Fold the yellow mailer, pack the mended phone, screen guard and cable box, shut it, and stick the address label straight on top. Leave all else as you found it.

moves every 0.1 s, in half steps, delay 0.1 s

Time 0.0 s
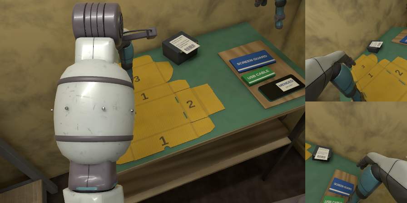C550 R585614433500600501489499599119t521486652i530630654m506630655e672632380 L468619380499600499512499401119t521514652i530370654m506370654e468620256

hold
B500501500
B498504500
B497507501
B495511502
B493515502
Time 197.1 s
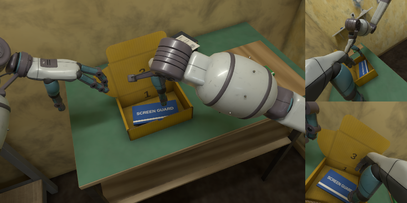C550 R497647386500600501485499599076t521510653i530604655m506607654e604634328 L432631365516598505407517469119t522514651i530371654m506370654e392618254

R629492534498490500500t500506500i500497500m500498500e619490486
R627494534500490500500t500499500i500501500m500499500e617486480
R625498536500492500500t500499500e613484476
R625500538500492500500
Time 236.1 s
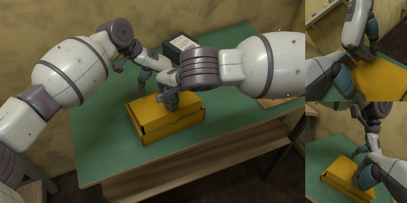C550 R498647368500600498459502591000t521547654i530562654m506566654e625598343 L488654389495600501401495489095t521499654i530384654m506384655e409595294

R504506504 L500504496500502504500
hold
Ri500499499 L500508498i503503501
Ri500498499 Li502501501
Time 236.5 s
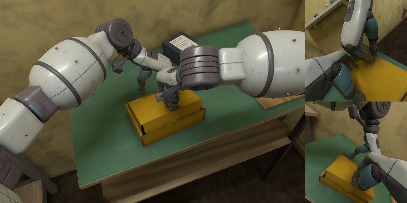C550 R498646368500600499459501591000t522548654i530562654m506566654e625598343 L488653389495600501401495488093t521499654i534388655m506384655e408595294

Rt499509497
R502504498 Li500499500
R502492490t499508497 Li499498500
R503488468498500498500t500504498i500500499m500501500e500490502 Li499497499
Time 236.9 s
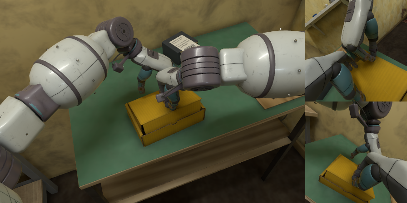C550 R498645368500600500459500591000t521550653i531563655m506566654e626597343 L488653389494600501401494489093t521499654i535389656m506384655e409595294

R502494438e498496502 Li498496499
R501512418496500498500e494512498 L500512498i498496499
R499532410494500498500e488526496 Li497496499
R495550424494500496500 Li497495499
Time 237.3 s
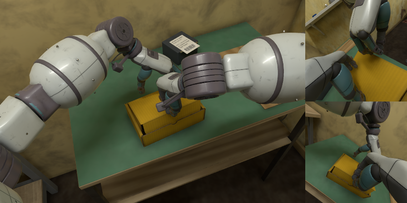C550 R499644354501600498459502591000t521551652i531565654m506567654e624599342 L488653389494600501401494490093t521499654i533387655m506384655e409595294

R490568450494500496500 Li496496499
R487574474494500498500
R488570488494500498500 Li498497500
R490556496e490524494
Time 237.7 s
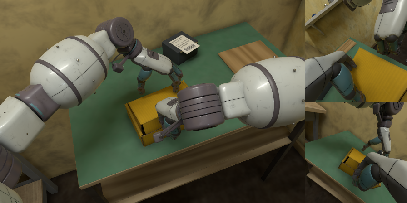C550 R497657345503600495459506591000t521551652i531565654m506567654e621607340 L488653389494600501401494490095t521499654i529384654m506384655e409595294

R492542504e494512496
R496528506t501503500 Li500499500
R498516504 Li501499500
R500508502 Li502500500
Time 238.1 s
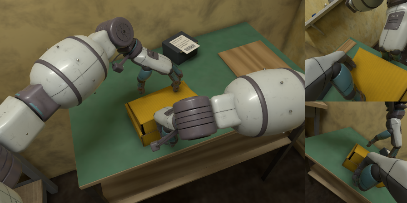C550 R495664345503600494459507591000t521550653i531565654m506566653e620609340 L488653389494600501401494490096t521499654i528383654m506384655e409594294

hold
Ri499498500
R498504504 L500510500i502500500
R498508506 L500512500496502502500i503501500
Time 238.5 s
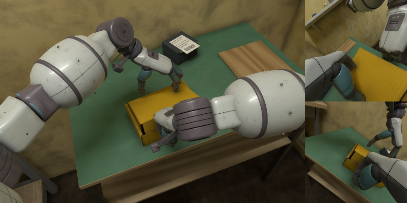C550 R495665345503600494459506591000t521551653i530565655m506565653e620609340 L488653389494600501401494489095t521499654i528383654m506384655e409595294

R496510508 L500514502
R496510510 L500516502
R496508512 L500518500
R496508512 L500518498498500506500
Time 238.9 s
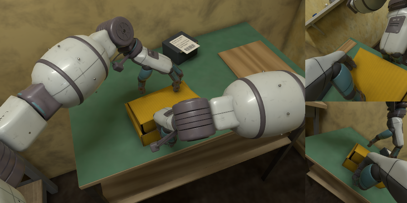C550 R494666346503600495459506591000t521551653i530565655m506565653e619610339 L489654389495600500401495490095t521499654i529384654m506384655e410595294

R498508510496498500500 L498520498
R500510506492498498500 L500524498i503501501
R500508504488500496500 L500528498498502508500
R500506502486500494500 L500530498498502512500
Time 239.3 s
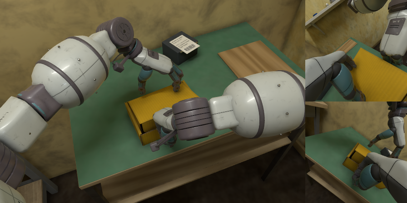C550 R494667346503600492459508591000t521551653i530565655m506564653e619610339 L489654389495600500401495489095t521499654i529385654m506384655e410595295

R500502502488500496500 L498532500
R502502502
L498534498i503500501
R500502504
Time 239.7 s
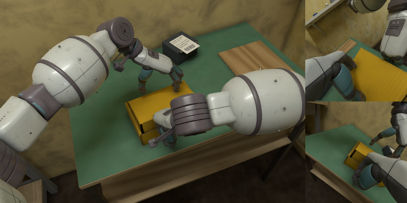C550 R495667345505599488459513591000t521551653i530565655m506565653e619610340 L489654389495600500401495489095t521499654i530385655m506384655e410595295

hold
Li503499500
hold
R506498496 L498526498
R515492482 L500516498
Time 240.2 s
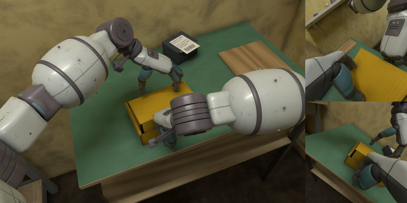C550 R495667345505599488459513590000t521551653i530565655m506565653e619610340 L489654389495600500401495489095t521499654i530385655m506384655e410596295

R533476479502500500500e530486499 L500504498
R554458488508500502500e554474496 L500494496
R568446500512502504500e572468490 L500486498
R570446506512502506500e576468487 L500480500i501501501
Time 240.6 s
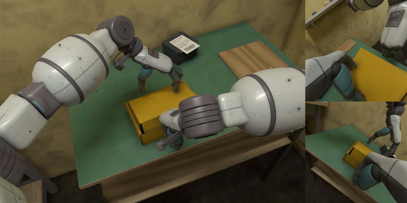C550 R503661342504600492459509591000t521551653i530565655m506567654e629606338 L488653389492600499401492489095t521499654i532383655m506384655e410594295

R562452510510502504500e569470484 L496474510i498501500e504476510
R552462510508502502500i500498499e557474486 L487474520
R534472509506502502500 L475464531
R516492505 L461462537i499500500
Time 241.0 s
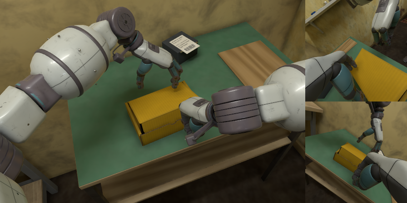C550 R515650344500600500461500592000t521551653i530565655m506567654e641601336 L487647392490599499401490490095t521499654i531385655m506384655e411589298

L441456536t500501500i499499500
L417456527502498500500t500496500i499503500m500502500
L402468501506492498500t500500499i500501500m500501500e455480462
L399478465510486498500t500497500i500504500m500505500e424488425
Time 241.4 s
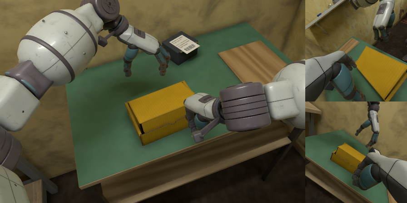C550 R516650345500600500461500592000t521551653i530565655m506567654e642600335 L473638399490600500401490489093t521498654i530386655m506385655e408585296

L400490437512484496500t500495500i500506500m500507500e407498397
L402494427514484496500t500491500i500509500m500510500e410504385
L404492427514482494500t500489500i500510500m500511500e416500379
L406494429514482494500t500489500i500511500m500511500e426494377
